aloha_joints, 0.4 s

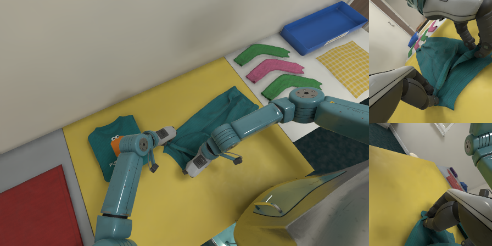R joints 66 -1 -89 87 61 -50 -18, 349 184 18, 13 7 -99, -21 98 4, 2, tips 13 36 125, 17 53 126, 4 53 126. L joints 56 52 -63 92 92 -53 -55, 499 215 18, 9 -1 -100, -21 98 -3, 0, tips 14 -34 125, 21 -49 125, 5 -50 125. Torso joints 270. Base. Camera 281 262 722, 33 -19 -92, -48 -88 0
[0.978, 0.908, -1.095, 1.613, 1.605, -0.920, -0.951, 0.00, 0.014, -0.034, 0.125, 0.021, -0.049, 0.125, 0.005, -0.050, 0.125, 1.155, -0.019, -1.557, 1.525, 1.059, -0.870, -0.313, 0.02, 0.013, 0.036, 0.125, 0.017, 0.053, 0.126, 0.004, 0.053, 0.126, 0.270, 0.000, 0.000, 0.000]

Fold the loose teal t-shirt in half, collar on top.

[1.012, 0.909, -1.095, 1.660, 1.570, -0.949, -0.878, 0.00, 0.018, -0.059, 0.116, 0.019, -0.036, 0.119, 0.005, -0.044, 0.122, 1.175, 0.026, -1.529, 1.597, 1.074, -0.888, -0.301, 0.00, 0.018, 0.061, 0.116, 0.019, 0.036, 0.119, 0.005, 0.044, 0.121, 0.270, 0.000, 0.000, 0.000]
